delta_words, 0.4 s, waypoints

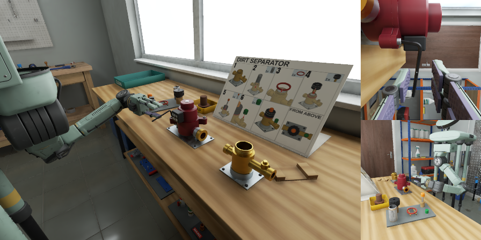R -115 279 647, 71 0 -71, 0 -100 0, 30. Base. Camera 390, -3 45 89, 100 7 0

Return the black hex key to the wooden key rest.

R right 22 near 23 tipaway 0 B500500500
